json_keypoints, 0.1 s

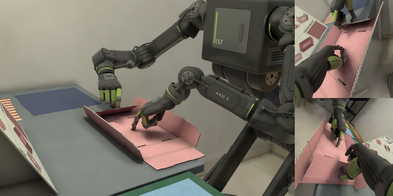R 469 -143 36, 9 30 -95, 26 91 31, 28, tips 16 17 107, 16 76 108, 6 44 75, -10 40 66, -21 39 59. L 424 20 8, 1 -3 -100, -75 67 -3, 0, tips 33 -78 94, 29 -111 121, 5 -40 64, -10 -37 58, -22 -38 55. Base. Camera 981 828 438, -53 -79 -31, -84 54 3
{"right": {"points": [458.4, -179.0, 150.0, 462.5, -164.8, 28.5, 475.2, -121.1, 43.5], "thumb": [15.9, 17.0, 106.5], "index": [16.1, 76.1, 107.8], "middle": [5.9, 43.7, 74.6], "ring": [-10.2, 40.5, 65.9], "little": [-21.2, 39.0, 59.5]}, "left": {"points": [421.9, 23.4, 127.9, 416.2, 26.5, 7.6, 431.1, 13.2, 8.2], "thumb": [33.1, -78.3, 94.3], "index": [29.2, -110.7, 120.9], "middle": [5.4, -40.2, 63.9], "ring": [-10.0, -37.4, 58.3], "little": [-22.1, -37.5, 54.7]}, "base": [0.0, 0.0, 0.000]}

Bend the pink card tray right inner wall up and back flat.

{"right": {"points": [460.7, -166.9, 142.3, 462.6, -157.6, 20.3, 475.4, -113.5, 33.2], "thumb": [16.1, 16.8, 106.5], "index": [16.1, 76.2, 107.9], "middle": [5.9, 43.7, 74.7], "ring": [-10.2, 40.5, 66.0], "little": [-21.3, 38.9, 58.8]}, "left": {"points": [422.5, 21.8, 122.3, 414.5, 27.4, 2.3, 429.4, 14.1, 2.3], "thumb": [33.5, -79.0, 94.9], "index": [29.0, -106.5, 122.3], "middle": [5.4, -40.2, 63.8], "ring": [-10.1, -37.5, 58.2], "little": [-21.4, -37.5, 55.1]}, "base": [-0.1, 0.1, 0.000]}
